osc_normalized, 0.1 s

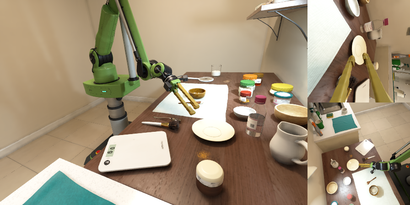R 331 738 66, 49 72 -50, 27 42 87, 26. Camera 900 858 357, -81 -43 -40, -43 90 -10

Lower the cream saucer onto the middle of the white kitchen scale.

[0.005, 0.007, -0.027, 0.000, 0.000, 0.000, 0.45]
